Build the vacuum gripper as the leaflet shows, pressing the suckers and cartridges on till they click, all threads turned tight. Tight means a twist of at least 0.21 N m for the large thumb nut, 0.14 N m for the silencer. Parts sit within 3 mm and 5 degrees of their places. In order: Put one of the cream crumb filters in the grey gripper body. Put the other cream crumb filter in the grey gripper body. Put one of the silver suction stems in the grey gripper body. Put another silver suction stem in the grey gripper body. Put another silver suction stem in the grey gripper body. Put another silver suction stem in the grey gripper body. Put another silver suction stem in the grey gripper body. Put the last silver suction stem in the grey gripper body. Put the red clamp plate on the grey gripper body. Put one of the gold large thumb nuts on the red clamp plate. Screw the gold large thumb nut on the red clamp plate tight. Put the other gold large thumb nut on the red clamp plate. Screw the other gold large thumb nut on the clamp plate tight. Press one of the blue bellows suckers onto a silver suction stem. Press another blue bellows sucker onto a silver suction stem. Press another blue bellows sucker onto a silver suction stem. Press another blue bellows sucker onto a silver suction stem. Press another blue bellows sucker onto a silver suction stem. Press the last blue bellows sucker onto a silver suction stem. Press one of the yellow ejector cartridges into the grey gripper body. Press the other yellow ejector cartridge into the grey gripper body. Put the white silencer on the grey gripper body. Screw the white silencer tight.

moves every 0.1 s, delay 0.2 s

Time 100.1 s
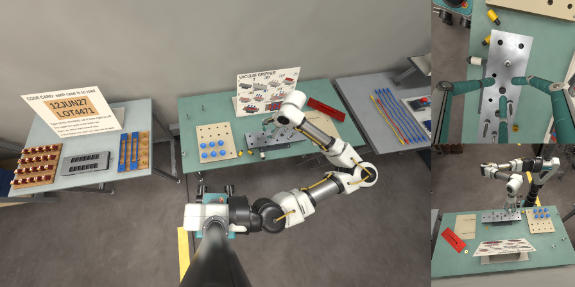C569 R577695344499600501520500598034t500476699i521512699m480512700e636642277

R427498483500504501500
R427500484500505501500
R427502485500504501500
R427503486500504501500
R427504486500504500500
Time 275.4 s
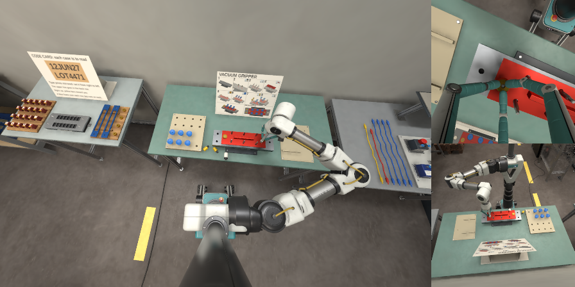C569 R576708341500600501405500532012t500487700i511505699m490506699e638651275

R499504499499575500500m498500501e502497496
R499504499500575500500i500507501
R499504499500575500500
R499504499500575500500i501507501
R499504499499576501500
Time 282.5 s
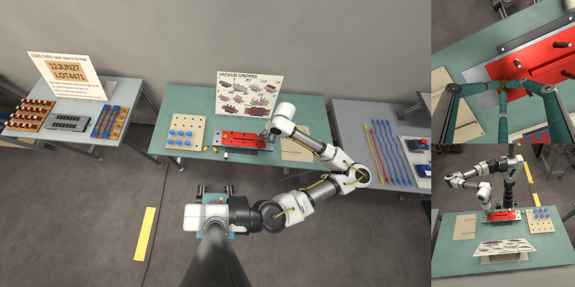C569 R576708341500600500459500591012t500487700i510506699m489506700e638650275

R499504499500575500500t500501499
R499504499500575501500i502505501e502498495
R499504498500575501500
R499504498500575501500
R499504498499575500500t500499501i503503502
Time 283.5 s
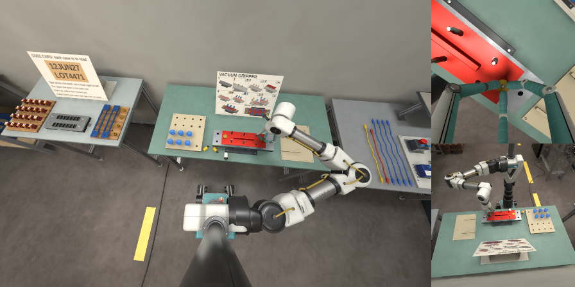C569 R576708341500600500600500495012t500488700i510508699m489507699e638650275

Ri503500502
hold
Ri504500502
R498503499500499500500i504499501m497498501
R498500499500496500500
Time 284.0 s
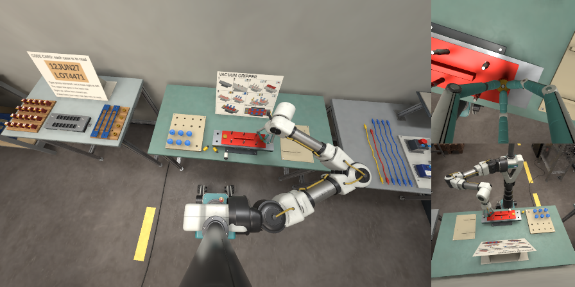C569 R576708341500600500595500469012t500487700i510508700m490507700e638650275

R498499499499483501500e502497496
R498498499499462501500i504499501m497498501
R498498498500443500500
R499499498500432500500i502499501
R499499498500427500500i499500500
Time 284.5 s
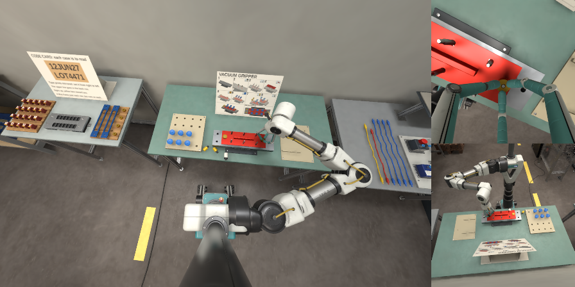C569 R576708340500600500600500493014t500487700i513507700m487504700e638649275

R499499499500426500500i497500499m500502500
R499499500500425500500m501502500e501501498
R499499499500425500500m501502500
R499499499500426500500m501502500
R499499499500426500500m501501500
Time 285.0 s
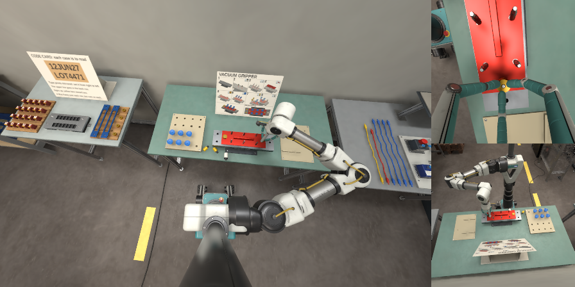C569 R576708340500600500559500581014t500487700i512507700m487505700e638650275

R499499499500426500500e502500496
R499499499500425500500
R499499499500425500500
R499499499500425500500
R499499499500425500500
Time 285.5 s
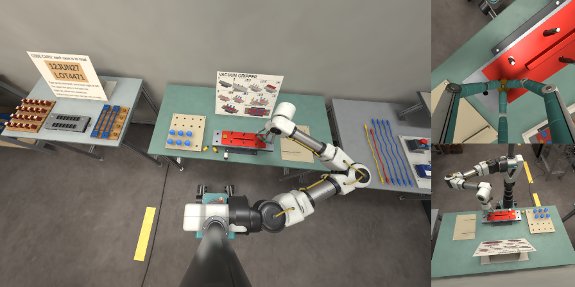C569 R576708340500600500461500592013t500487700i511507700m488506700e638650275

R498499499500426500500m501500500
R498499499500426500500m501500499e501499498
R499499499500426500500
R499499499500425500500
R499499499500425500500
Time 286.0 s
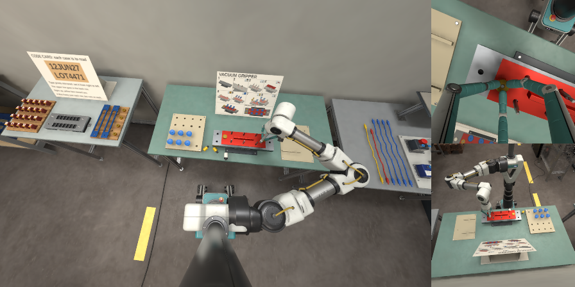C569 R576708340500600500401500513012t500487700i511507700m489506700e638651275

R499499499501425500500
R499499499501425500500
R499498499501426500500
R499499499500426500500e501500498
R499499499500426500500
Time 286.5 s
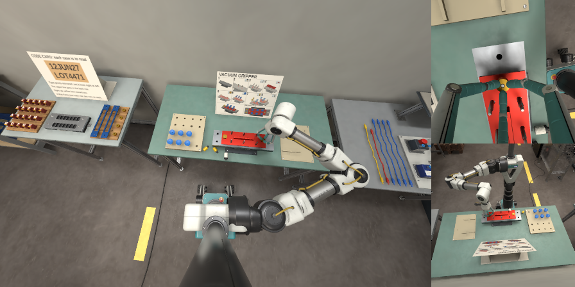C569 R576708340500600500439500421013t500487700i511507700m489506699e638652275

R499499499500425500500
R499499499501425500500
R499499499501425500500
R498500499501441500500
R498503499500469500500i500499500e500500499
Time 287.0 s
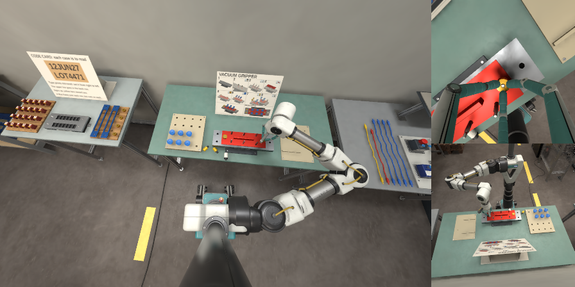C569 R576708340500600500537500407012t500487700i511507700m489506699e638652275

R498504499500504500500
R498504499500536500500
R499504499500557500500m499500501
R499504499500569500500
R498504499499573500500i500500501e501500498
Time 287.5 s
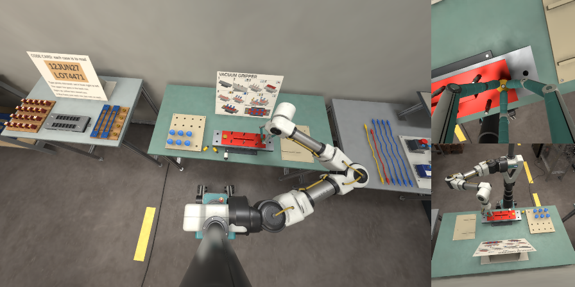C569 R576708340500600500552500414012t500487700i511506699m490507699e638652275

R498504499499575500500e501497498
R498504499500575500500i500501501m497499501
R499504499500576500500
R499504499500575500500m496498502
R499504499500575500500i500502502
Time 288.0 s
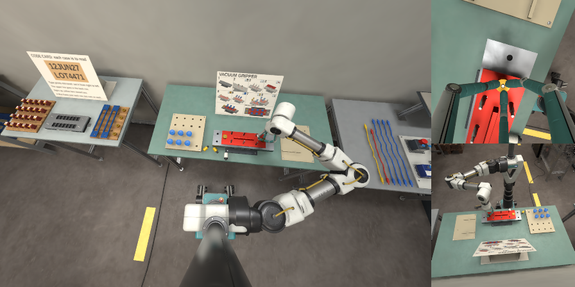C569 R576708340500600500456500410012t500487700i511505699m491507699e638651275

R499504499500575500500t500501499
R499504499500576500500i500503502e501499497
R499504499500576500500e501498497
R499504499500575500500t500502500m496499502
R499504499500575500500t500500501i501504502m496499502
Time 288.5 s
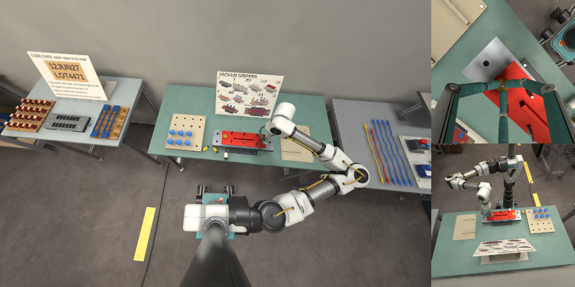C569 R576708340500600500400500491011t500487699i510505699m490506699e638651275

R500505499500575500500m496499502
R500505499499576500500t500499500i501505501
R500505499499576500500i502505501m495499501e502499496
R500505499499575500500i502506501
R499505498500575500500
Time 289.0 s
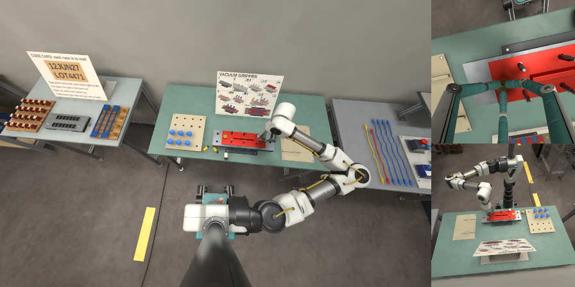C569 R576708340500600500441500581010t500488699i510505699m490506700e638651275

R499504498500575500500m495499502
R499504498500575500500i503506502
R499504498499575501500
R499504498499575501500t500498501e501499497
R499504498500576501500i504505502e501497496
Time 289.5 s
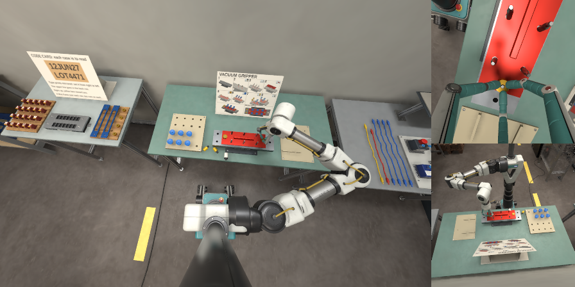C569 R576708341500600501538499592011t500488699i510506699m489506699e638650275

R499505498500576500500i504504502
R499505498500576500500
R499505498499575500500i505503502
R499505498499563501500
R499505498499541500500
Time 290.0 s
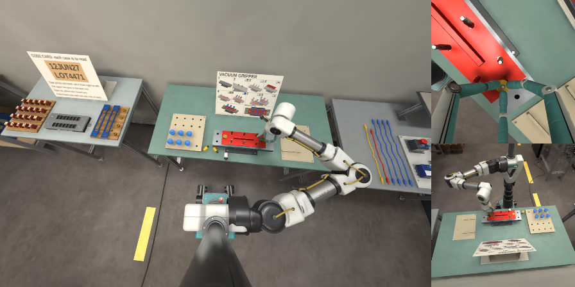C569 R576708341500600501599500514012t500488699i510508699m489507699e638650275

hold
Ri505503502
R498505498
Ri506502502m495498502
R498504498
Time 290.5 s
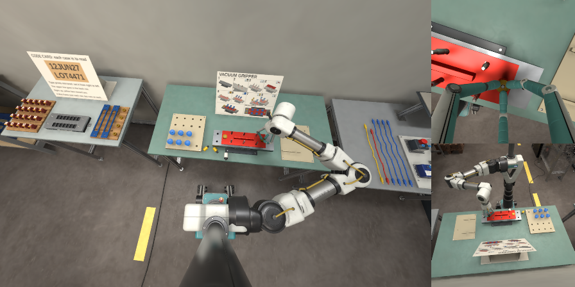C569 R576708341500600500595500470012t500488699i510507699m489507699e638650275

R498502498500498501500
R498499498500492501500
R498499498500474500500
R498499499500454500500t500501500e502499496
R498499499500439500500i500499500m496500501
R499499499500432500500i496498499
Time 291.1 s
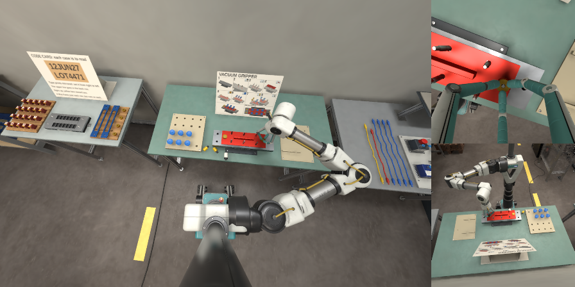C569 R576708340500600500598500478016t500486700i514509701m488505700e638650275

R499500498500430500500i496498498m499503500
R499500499500429500500m500503500
R499499499500429500500i498499499m503502499
R499498499500429500500m504501499e501500498
R499499499500429500500i498498500
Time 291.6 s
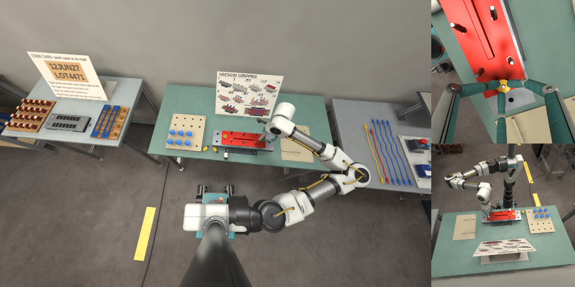C569 R576709340500600500577500563016t500487700i512508700m485505701e638651275

R499499499500429500500i500499500
R499499499500429500500
R498499499500429500500m503500499
R498499499500429500500e501500498
R498499499500428500500
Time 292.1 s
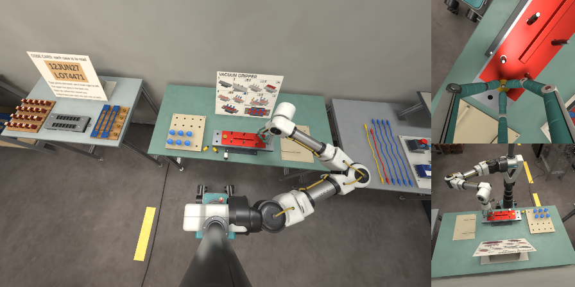C569 R576708340500600500490500599013t500487700i511506700m487507700e638651275

R499499499500428500500
R499499499500429500500m500499500
R499499499500429500500
R499499499500429500500e501502498
R499499499501429500500t500500499
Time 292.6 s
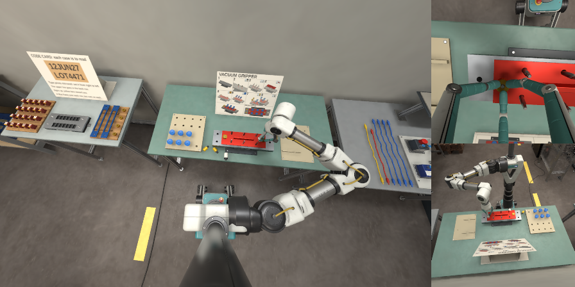C569 R576708340500600500411500545012t500488700i511506700m490507699e638651275

R499499499501429500500
R499499499501429500500
R499499499500429500500e501500498
R499499499500429499500
R499499499500433499500
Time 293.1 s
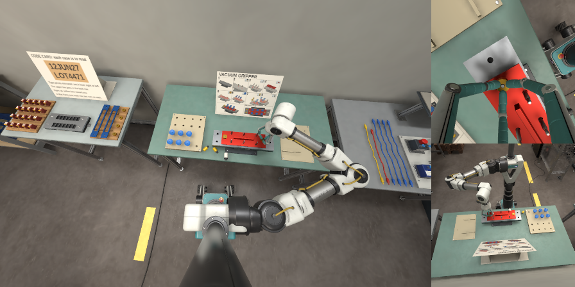C569 R576708340500600500413500451011t500488699i511506699m489506699e638652275

R499501499
R499504499500486500500
R499504499500522500500
R499504499500549500500t500500501m500501501
R499504499500565500500i499500500m500500501e501499497
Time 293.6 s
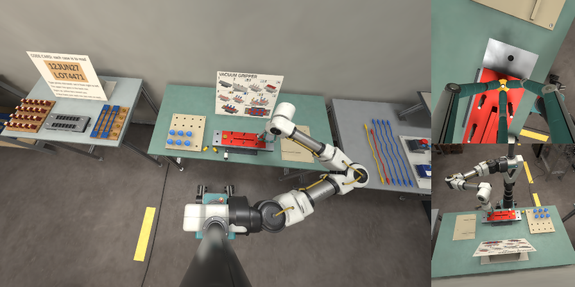C569 R576708340500600500470500404011t500488699i510506699m489505699e638652275

R499504499500572500500t500504499i494497498m505496498e501498497
R499504499500574500500t500508497i488494496m511493496e501498497
R499504498500575500500t500506498i491496497m508494497e501500497
R498503497499576501500t500497501i505504502m494503502e501501497
R498503497500576501500t500496502i506505503
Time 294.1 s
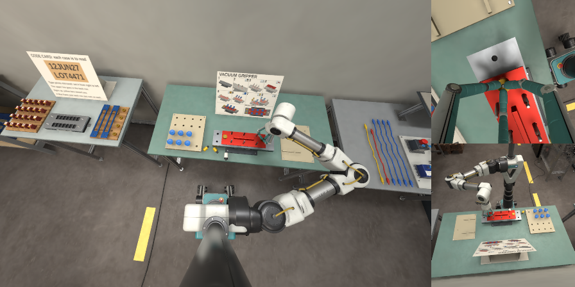C569 R576708340500600501411501454002t500490698i506503697m495503697e638651275

R497503498499576501500i505504502m494504502
R498503498500575501500t500496502i505503502m496503502
R498503498499575501500t500496502i505504502m497503502e501499497
R498503497499575501500i504504502m496502502
R498504497499576501500t500496502
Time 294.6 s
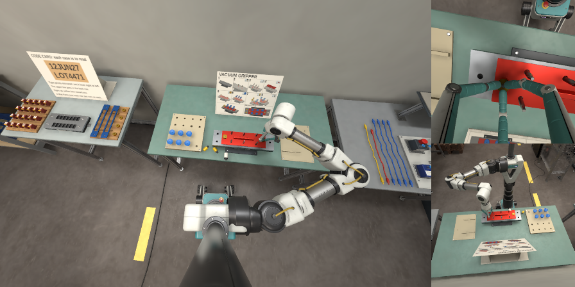C569 R576708341500600501415500553008t500489699i509504698m491505699e638651275

R498504498500576500500i503504502m495500501
R499504498500576500500m495498501
R498504498500575500500e502500496
R498504498500575501500i501505501m496498501e501497496
R499504498499576501500t500499500m497497501
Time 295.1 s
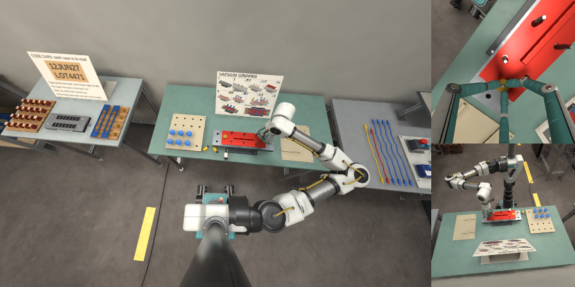C569 R576708341500600500502500600013t500487700i512505700m489508700e638651275

R499504498499576501500t500501500i500505501m496494501
R499504497499576500500t500502499i499498499
R498504498500576500500i498497499m494494501
R498504498500572500500m493493502
R498503498500553500500t500501500
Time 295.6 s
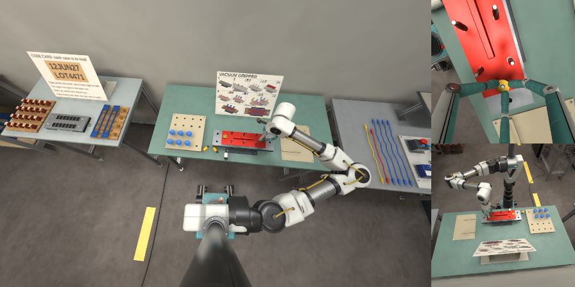C569 R576709341500600500587500550015t500486700i513509700m491509699e638650275

Rm492493502
hold
Ri499500500m491496503
Ri498500500
Rt500502500m490496503
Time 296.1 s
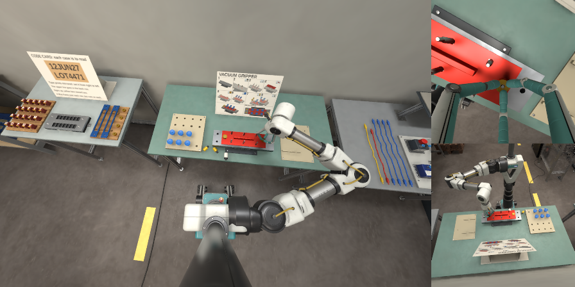C569 R576709340501600500599499487012t500487700i512506700m491506699e638651275

R498502498t500495500i504503500m484499503
R498498498t500488499i510506499m478503502
R498496498500489501500t500486499i511506499m475505502e502495495
R497496498500467501500t500492500i506504500m477507502
R498496499500446500500t500499500m502505499
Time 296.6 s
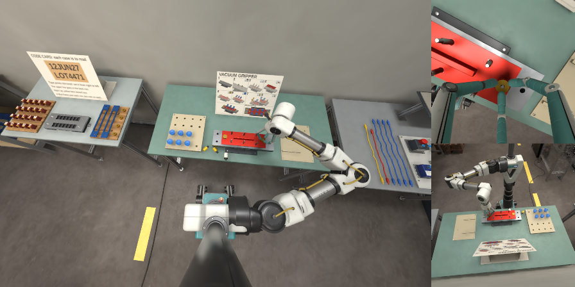C569 R576709340500600500599500486030t500478699i517510699m478506700e638650275

R499498499500433500500i500500501m510502499
R499499499500427500500t500502500m512501499
R499499499500426500500
R499499498500425500500
R499499499500425500500e502500496
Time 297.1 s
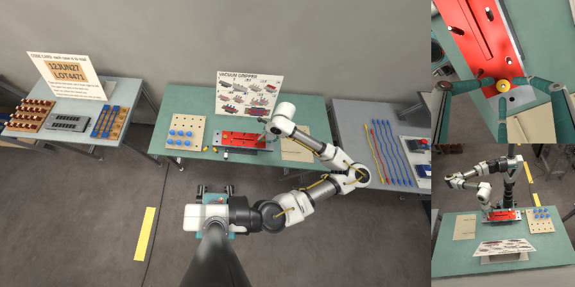C569 R576708340500600500580500560038t500475699i522513700m477513700e638650275

R499499499500425500500
R499499499500426500500
R499499499500426500500
R499499499500426500500
R499498499500438500500
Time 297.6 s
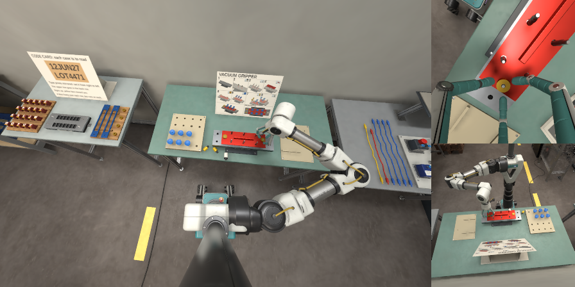C569 R576708340500600500489500599037t500476699i521513700m478513700e638651275

R499498499500460500500
hold
R498499499500493500500
hold
hold
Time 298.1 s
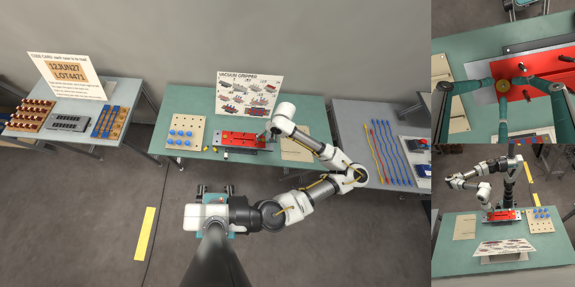C569 R576708340500600500431500572037t500476699i521513700m478513700e638652275

R499499499
R499500499
R500503499
R500506499
R500508499
R499508499
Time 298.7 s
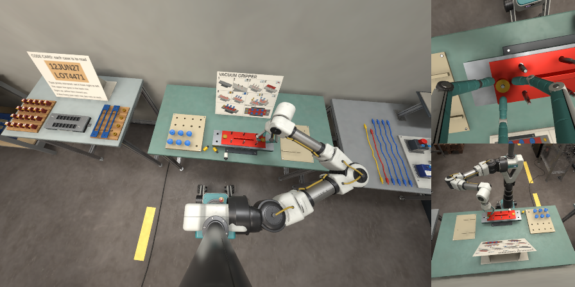C569 R576709340500600500430500572037t500476699i521513700m478513700e638652275

R499506500
hold
hold
R499499499t500502500i497498499m503498499
Rt500505500i495497499m505497499
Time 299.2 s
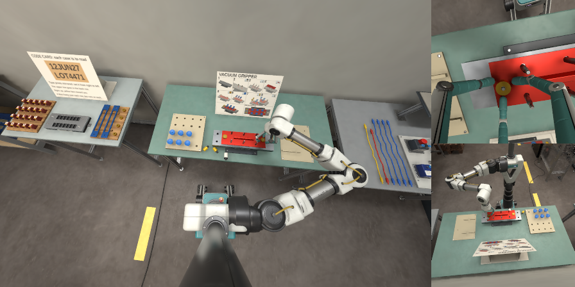C569 R576712340500600500430500572037t500476699i521513700m478513700e638653275

Ri495497500m505497500
Rt500504500i496498500m504498500
Rt500500501i500500501m499500500
Rt500505499i493496498m506496498
Rt500508497i489494496m510494496
hold
Rt500509497i488493495m512493496
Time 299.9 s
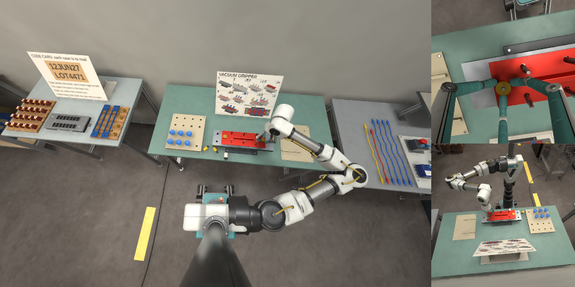C569 R576712340500600500430500572025t500481700i517510700m484509699e638653275

R499498499500503500500t500510497i485492494m514492495
R499498499500506500500t500511497i484491494m515492495
R499498499500512499500e502497497
R499498499500516499500i484492494
R498498499500520500500i483493494m514491495
R499498499500522500500
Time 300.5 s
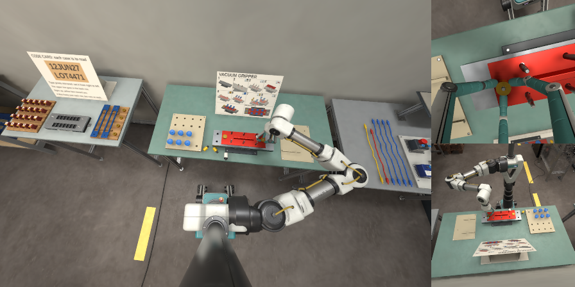C569 R576712340500600500436500577023t500483699i517508699m485509699e638653274

R499499499500524500500t500512496i482493493m514489494
R499498499500524500500t500513496i480493493m515487494
R499498499500525500500t500514495i477493491m516485492
R499498499500525500500t500516495i474493491m518482491
R499498499500523500500
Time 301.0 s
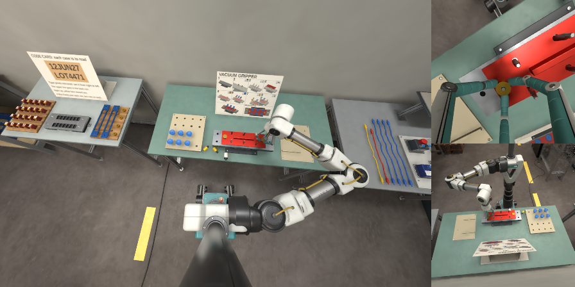C569 R576712340500600500463500593022t500483698i517507699m487511699e638652274

R499498499500521499500
R499498499501517499500i474494491m517481491
R499498499501513500500
hold
R499498499500504500500
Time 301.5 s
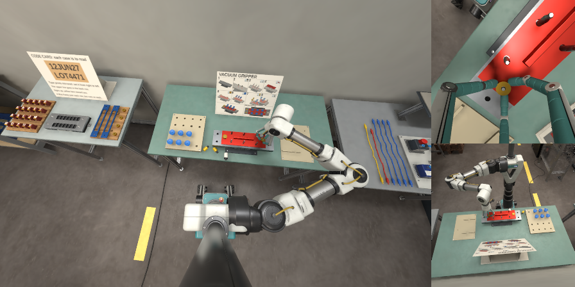C569 R576712340500600500491500600021t500483698i516507699m487510698e638652274

Ri474495491m517481491
hold
hold
Rt500512496i481495493m514486493
Rt500504499i494498498m505495498
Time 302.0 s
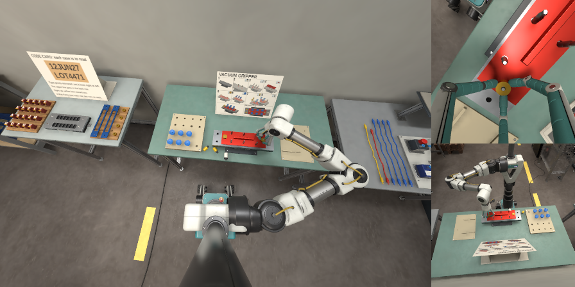C569 R576712340500600500496500600021t500483698i515509699m486509698e638652274

Rt500499500i501500500m500501500
Rt500499500i501500500m499501500
Rt500498500i501501500m498501500
Rt500498500i501501500m498501500
Rt500497500i502502500m498501500
Rt500498500i502501500m498501500
Rt500498500i502501500m498501500
Rt500498500m497501500
R499499499500497500500i501501500
R499499499500480500500t500499501m498500501
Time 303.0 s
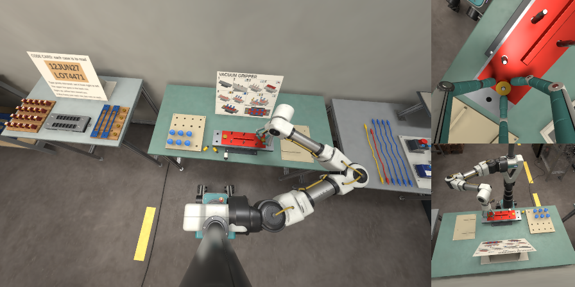C569 R576712340500600500496500600032t500478699i520511699m481512699e638652274

R499499499500460500500e502498496
R499499499500444500500
R499498499500441500500
R499499499500456500500
R499499499500475500500
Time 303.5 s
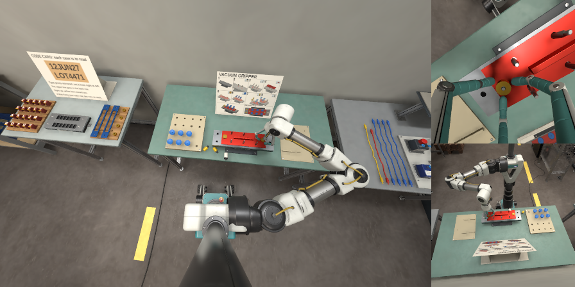C569 R576712340500600500455500589035t500476700i521512699m479512700e638652274

hold
Rt500503500i498499501m503498500
Rt500506500i496498501m505497500
Ri496498500
Rt500501500i499499500m501499500
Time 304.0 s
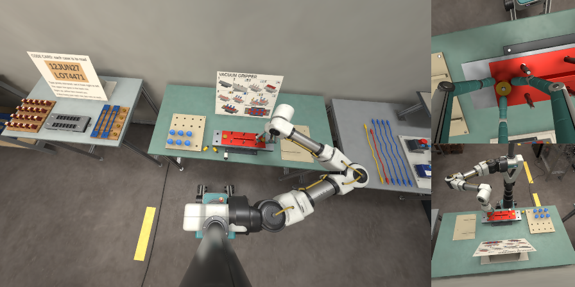C569 R576712340500600500430500572032t500478700i520511700m480511700e638652274

Rt500506498i492495497m507496497
Rt500511496i486492495m513492495
Rt500509497i488493496m512494496
R498498499500502500500t500510497i486492495m513493496
R498498499500506500500t500512497i484490494m515492495
R498498499500511500500t500513496i482489493m517491494
R499498499500516500500
R499498499500519500500t500514495m518490493
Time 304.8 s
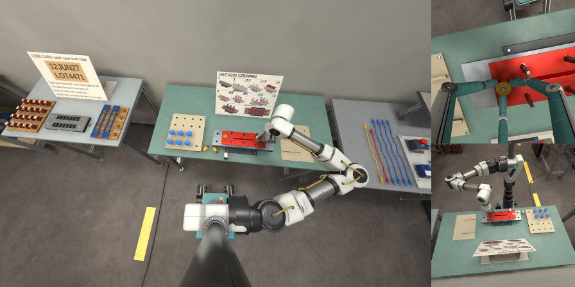C569 R576712340500600500432500573023t500483699i516509699m484509699e638652274

R499498499500522500500i481490493
R498498499500524500500i479491492m517488493
R498498499500525499500t500515495i477491491m517485492
R498498499500525499500t500517494i474492490m518483491
R498498499500524500500t500518494i472492490m519481491
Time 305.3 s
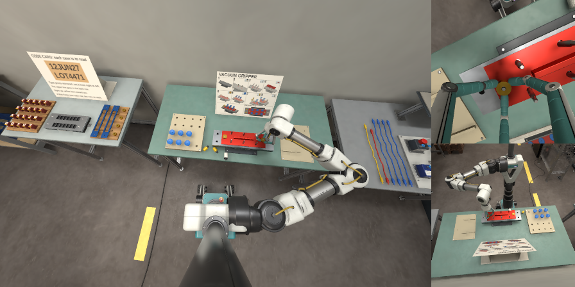C569 R576712340500600500453500588022t500484698i517507699m487511699e638653274

R498498499501523500500i472493490m518480491
R499498499501521500500i472494490
R499498500500517500500
R499498500500513500500i472495490m518479490
R499498500500508500500e501498498
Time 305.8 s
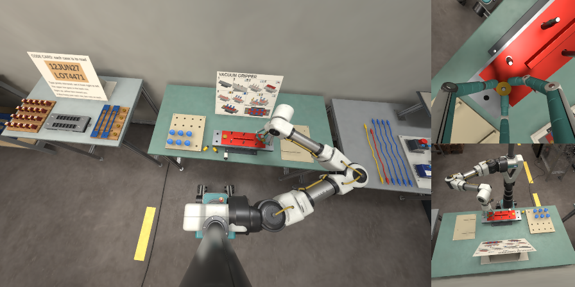C569 R576712340500600500484500599021t500484698i517506699m487511699e638653274

Ri471496490m517478490
hold
hold
hold
Rt500513495i480494493m515486493
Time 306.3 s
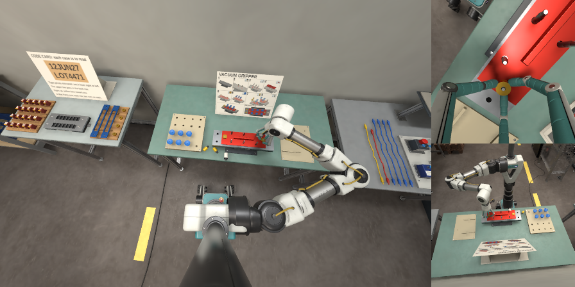C569 R576711340500600500496500600021t500483699i515508699m486509699e638652274

Rt500505499i493498498m505495498
Rt500499500i501500500m500501500
Rt500499500i501501500m499501500
Rt500499500i501501500m498501500
Rt500499500i501501500m498501500
Rt500497500i503502500m497502500
hold
